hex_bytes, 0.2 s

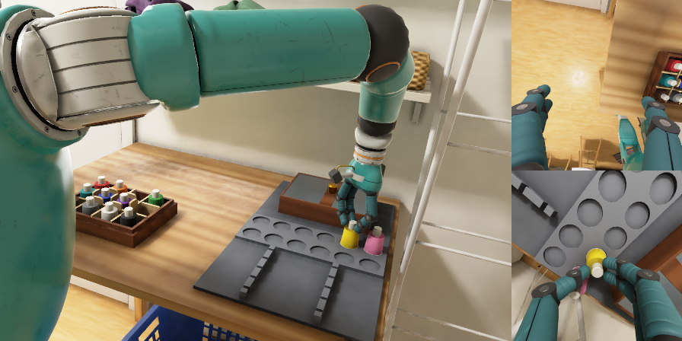R 248 428 793, -2 100 3, -42 -3 91, 17, tips 0 -18 145, 12 16 146, -12 16 146. L -581 289 956, 0 100 0, 96 0 -27, 126, tips 0 75 145, 12 -74 147, -12 -74 147. Base. Camera 498, 3 38 92, 100 -8 0

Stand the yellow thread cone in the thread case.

800800800800800800EF280080D800800800800800800800800800800800800800000800800800800800800800800800800800800
